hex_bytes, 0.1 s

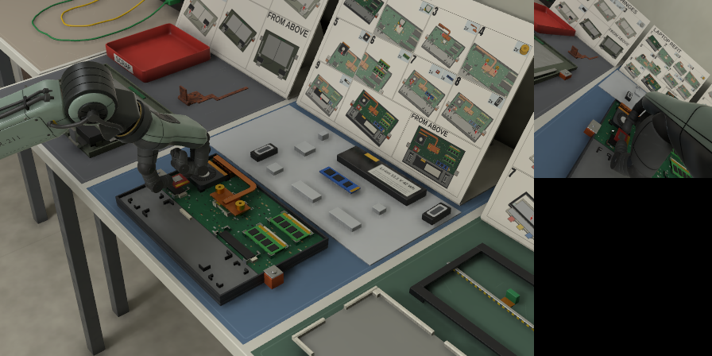R -162 760 1056, 5 100 2, 80 -5 60, 10, tips 23 36 129, 24 74 131, 8 54 76, -13 52 68. Base. Camera 790, -2 58 81, 100 3 0

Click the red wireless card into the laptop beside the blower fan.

8057F580C800800800FFF800800800800800800800800800800800800800800800
